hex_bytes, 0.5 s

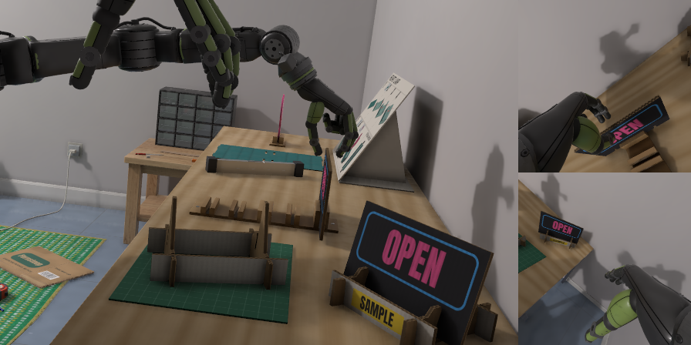R -84 66 584, 0 100 0, 100 0 6, 96, tips 15 -12 123, 21 106 124, 4 106 125, -13 107 122, -28 104 102. L 163 238 1305, 8 100 1, -99 8 7, 25, tips 15 -27 124, 24 -67 125, 7 -67 125, -10 -40 66, -21 -39 59. Base. Camera 392, 3 22 97, 99 -11 0

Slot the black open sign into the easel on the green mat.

80080080080080080000080080080080080080080080080080080080080080080080A8169C67F080280DBD0800800800800800800800800800800800800800800800800800800
